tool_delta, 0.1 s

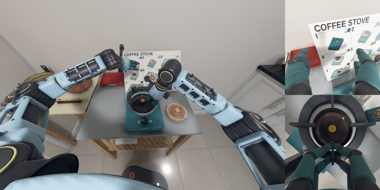R 56 411 325, -19 97 17, 65 0 76, 0, tips 19 -7 130, 19 8 131, -19 8 130, -19 -7 130. L -95 330 555, 19 58 80, 97 0 -23, 112, tips 19 66 131, 19 -66 131, -19 -66 131, -19 66 131. Base. Head 14 48. Camera 559, 0 75 67, 100 0 0

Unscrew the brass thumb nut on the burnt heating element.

R493510487496501505501t500533476i500456459m500458460r500543460 L490509495499493524488t500490500i500510500m500510500r500490500 B500500500
